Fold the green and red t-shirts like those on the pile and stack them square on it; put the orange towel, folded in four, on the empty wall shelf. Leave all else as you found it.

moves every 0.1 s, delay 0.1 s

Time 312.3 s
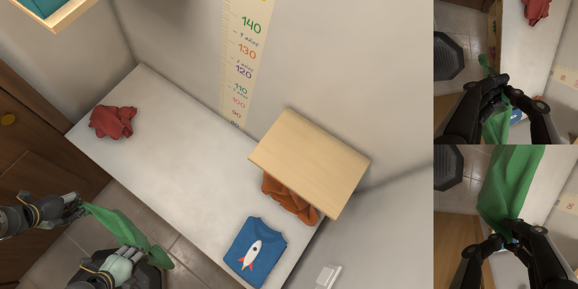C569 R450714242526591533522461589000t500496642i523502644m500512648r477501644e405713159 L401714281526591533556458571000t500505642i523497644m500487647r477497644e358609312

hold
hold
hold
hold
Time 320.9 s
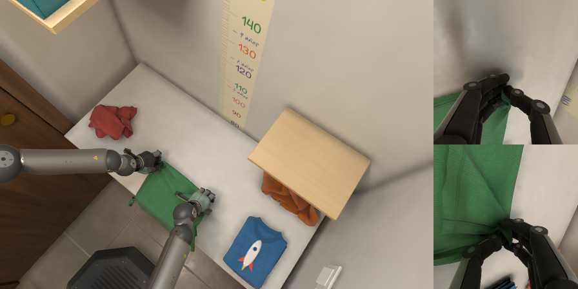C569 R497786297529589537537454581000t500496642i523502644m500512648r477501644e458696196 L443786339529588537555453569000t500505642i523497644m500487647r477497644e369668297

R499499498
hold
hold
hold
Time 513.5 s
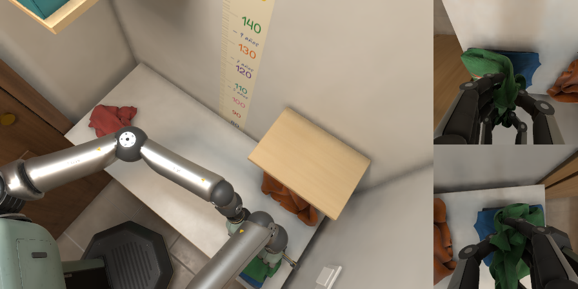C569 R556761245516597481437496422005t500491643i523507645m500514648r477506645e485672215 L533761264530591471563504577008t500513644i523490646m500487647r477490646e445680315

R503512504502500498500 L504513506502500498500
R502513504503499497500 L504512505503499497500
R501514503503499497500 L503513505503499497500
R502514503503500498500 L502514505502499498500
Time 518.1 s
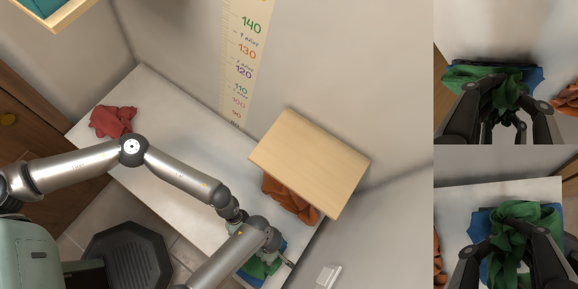C569 R557775245518597484437499422005t500491643i523507645m500514648r477505645e484683216 L534775265532590472563501578007t500512644i523493646m500487647r477492646e445687314

R503499506503500498500 L504499507503499498500
R503499506503499498500 L505499507503499498500t500491496i500502498m500508497r500504498
R502499505503499498500 L505499508502499498500t500494498i500500499m500506498r500502499
R503501504503500498500 L505501507502499498500t500496499r500501500
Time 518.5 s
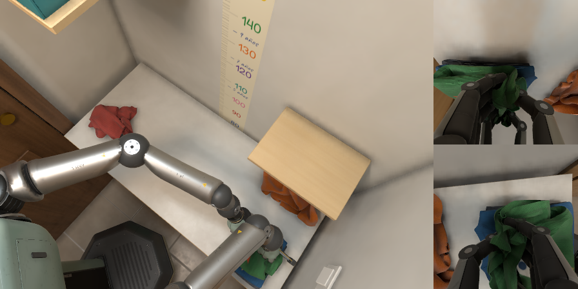C569 R559775249521597488438503421005t500491643i523507645m500514648r477506645e483685217 L536775268535591476562497578007t500512644i523492645m500487647r477492646e445687313

R503503504503500498500 L505503507503499497500i500501500m500505498
R501503504502500497500 L503504505t500495498
R500503503 L502503504502500499500r500502499
R499503501501499499500t500506498i500499500m500491497r500499500 L501502503502500499500t500496499i500501500m500505499r500501500
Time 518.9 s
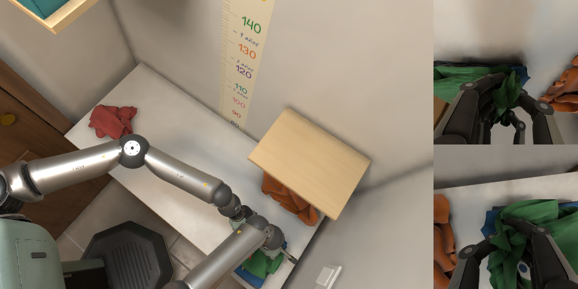C569 R561776251524597491438508422005t500491643i523507645m500514648r477507645e482687218 L538776270538590479561493579008t500513645i523490646m500487647r477491646e445687313

R499501501501499499500t500499500i500503501m500496498r500503501 L501502503t500499499i500498500m500502499r500498500
R499501500501500499500t500494501i500507501m500500499r500507501 Lt500503500i500496500m500500499r500495500
R499501500t500496501i500505501m500499499r500505501 L501501502501499499500t500501500i500498500m500501499r500497500
R499500500501500499500t500493501i500508501m500502499r500508501 L501501502t500504500i500495501m500498500r500494500
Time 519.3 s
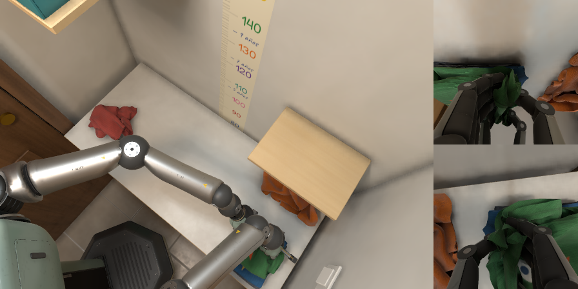C569 R562777252525596492439509421009t500487644i523511646m500514647r477510645e481688218 L539777271538590481561491579012t500515645i523488646m500486647r477488646e446687312

R498500500m500500499 L500501502501500499500m500499499r500497500
R498500500501500500500t500492501i500509501m500504499r500510502 L500500502t500506499i500493501m500496499r500495500
R498500500501500500500t500497500i500506500m500502499 L501501502501500499500t500503499i500495501m500498499r500499500
R498500500501500499500t500497500i500508500m500505499r500511501 L501501502t500505499i500492501m500495500r500496500
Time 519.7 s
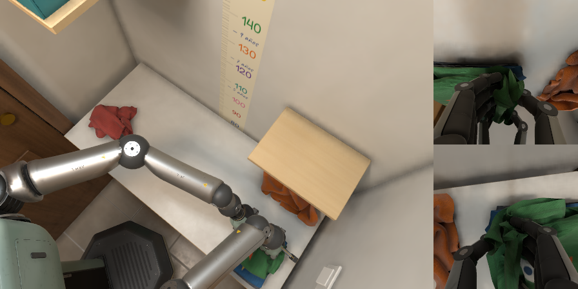C569 R563776253525596493439511422019t500480645i523518647m500517646r477515646e481688219 L540776272539590482560490579019t500520645i523483646m500482646r477483647e446687313

R498500499t500499500i500505500 L500501501501500499500t500502500
R498500499t500496500i500508500m500506500r500513501 L500501501t500504500i500491501m500493500r500494500
R498500500501500499500t500498500i500505500 L500501501t500502500m500495500r500496500
Rt500495500i500507500m500507501r500513502 L500501501501500499500t500505500i500489501m500492500r500494500
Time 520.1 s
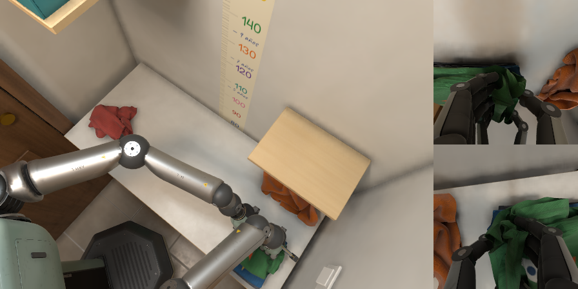C569 R563776254526596494439512422027t500478645i523525646m500523646r477523646e481689219 L540776273540590483560488579028t500523645i523478646m500477646r477479647e446687312

R498499498t500497500i500504500r500510502 L499501500t500503500i500492501m500496500r500497500
R498500499501499499500t500494500i500506500m500507500r500512501 L499501500t500505500i500489501m500493500r500495500
R498500499t500492500i500509500m500510500r500515501 L499500501501499499500t500507500i500486501m500491500r500493500
R497496500501500499500t500492500i500509500m500510500r500515500 L499497502t500507500i500485501m500491500r500493500
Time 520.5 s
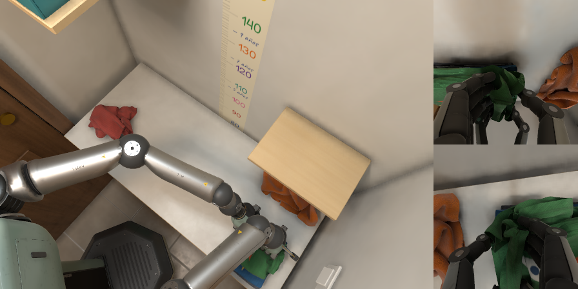C569 R564776255528596496439514422038t500473645i523531646m500529646r477529646e481688218 L541776274541590484560487579039t500527645i523472646m500470646r477474647e446687313

R495493502502500498500m500508500r500513500e506494492 L498493503502500498500i500486501m500493500
R494488502503499497500i500501500m500502500r500509500 L496487504503500497500m500499500
R494481503504499497500t500502499i500501500r500505500 L495482505504499497500i500497500m500503500
R494476504505499497500t500507499i500497500m500497500r500496500 L495480504504498497500t500497500i500502500m500501501r500502500
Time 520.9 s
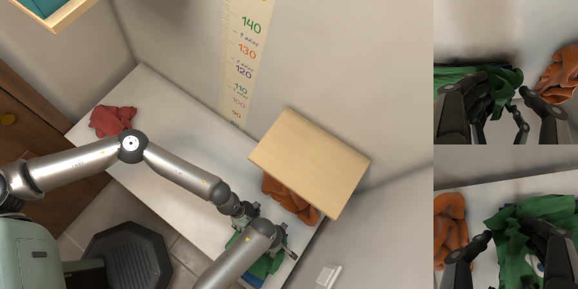C569 R563773256530595499440518422052t500467645i523537646m500537646r477542646e486684212 L540772276544589487559482579052t500533645i523458647m500464646r477468647e445685315

R492479503504499497500t500512498i500494500m500494500r500490500 L494480503503499497500t500491499i500507499m500503500r500505499
R492481502503500498500t500498500i500499500m500499500r500499500 L494482503503499497500t500501500i500501500m500501500r500499500
R493482501502500499500i500497500m500498500r500499500 L494482501i500502500m500503500r500498500
R492483497501500499500m500499500r500498500 L492483497i500504500
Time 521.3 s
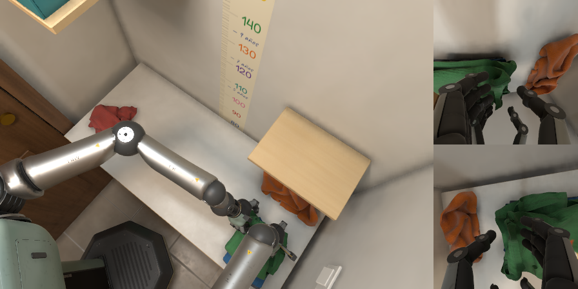C569 R561764258534594504442525423043t500472644i523534646m500534646r477538647e492675200 L538764277548587493556476579046t500530644i523462647m500466646r477470646e443680320

R490483495501500499500r500495500 L490483495501500499500i500505500
R489483492r500495500 L488483491i500505500e499489503
R489483491501499499500r500496500 L487484490
R490487491t500499500 L489486491501500500500
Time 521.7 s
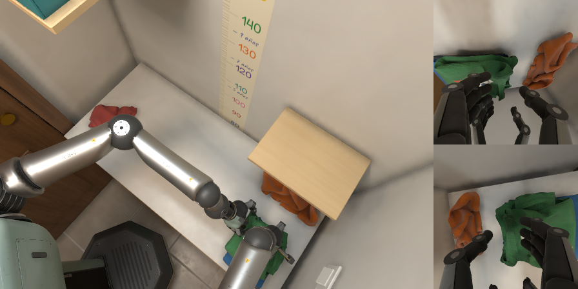C569 R558757256536593505442526423047t500467645i523532647m500533646r477534647e495670192 L534757275549587494556474579048t500533645i523466647m500468647r477468646e442676323

R492491493 L492491493
R495495497 L496495496
R498498499 L498498499
hold
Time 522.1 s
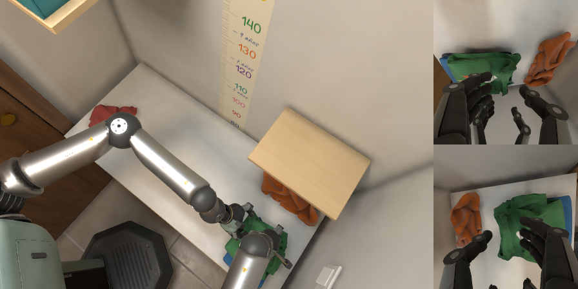C569 R555753253536593506443527423048t500467645i523532647m500533646r477532647e496667186 L532754272549587495556474579048t500533645i523467647m500468647r477468646e441673323

hold
hold
R500500496503500499500 L500500498502499499500
R502501493505500498500 L503501496505498498500
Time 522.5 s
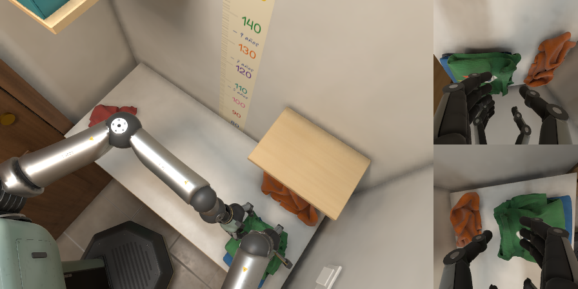C569 R555754254536593507443528423048t500467645i523532647m500533646r477532647e496667186 L532754272549587495556473579048t500533645i523467647m500468647r477468646e441673323

R505504490507499498500 L505503492508498498500
R506507490509498497500 L506505491510497499500
R505509491510498497500 L506508492511497499500
R504510492510498496500 L504510493511497498500
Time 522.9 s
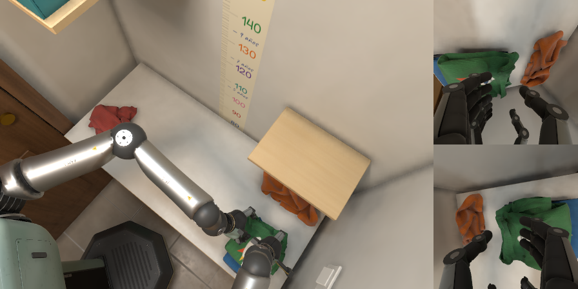C569 R558756250539590518446538425048t500467645i523532647m500533646r477532647e498669175 L535756270551586508552462576048t500533645i523467647m500468647r477468646e446673315

R502512495509499496500 L501512496510497497500
R501513498509499496500 L500513499509497497500
R500517501508499495500 L500517502508498496500
R501519503506499495500 L501519503506499495500
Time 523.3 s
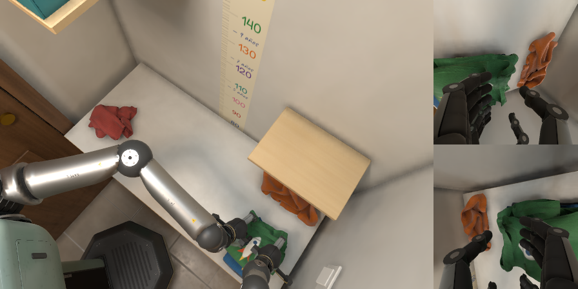C569 R560762248544584531450551431048t500467645i523532647m500533646r477532647e498675163 L536761268553582522547449572048t500533645i523467647m500468647r477468646e450675304

R501518504505499496500 L501518503504499496500
R501513504504500497500 L501514504503499497500
R501506504 L501507504
R502501505 L502501506501500499500
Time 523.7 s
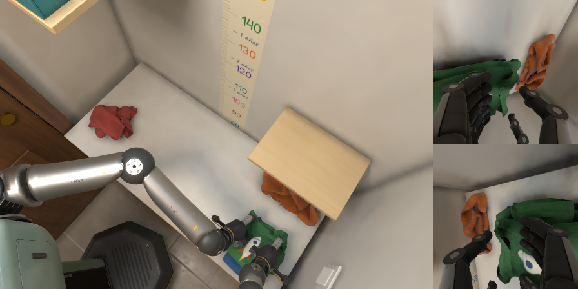C569 R560769250548580536453558434048t500467645i523532647m500533646r477532647e497681160 L537769270557577528544442569048t500533645i523467647m500468647r477468646e451680300

R505498508 L505499509
R506499511 L506499511
R507499512 L507499511
R507499511 L508499511
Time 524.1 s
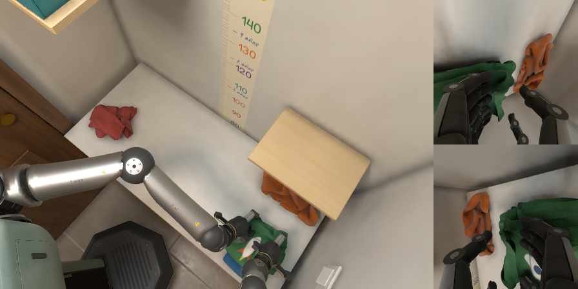C569 R563770254548580536453558434048t500467645i523532647m500533646r477532647e497682164 L540769274558577528544442569048t500533645i523467647m500468647r477468646e450681301

R507499510 L507499511
R506499511 L506499511
R507499511 L507498511
R507499511 L508499511
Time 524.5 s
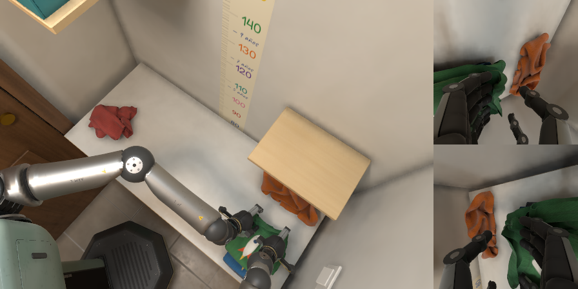C569 R567770258548580536453558434048t500467645i523532647m500533646r477532647e497683170 L544769278558577528544442569048t500533645i523467647m500468647r477468646e450681302

R508499512 L508499512
R508499512 L507499512
R507499511 L507499511
R506499509 L506500510
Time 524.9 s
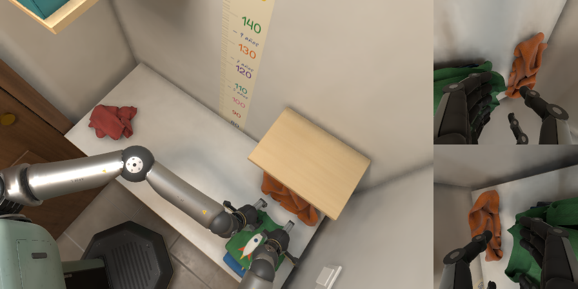C569 R571770263548580536453558434048t500467645i523532647m500533646r477532647e497684178 L548769284557577528544442569048t500533645i523467647m500468647r477468646e450681302

R505501508 L505502508
R504504507 L504504507
R502506505 L503506505
R501505503 L501505503
